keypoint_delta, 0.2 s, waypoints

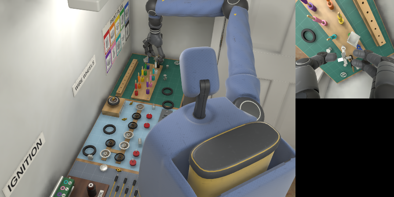R 50 1137 1653, 0 100 0, -58 0 81, 41, tips 0 -32 159, 15 31 160, -15 31 161. Base. Camera 1249, 1 66 75, 100 -1 0

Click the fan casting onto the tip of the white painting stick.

R500500500496500505503500495t500505499i500496500m500495499 B500500500
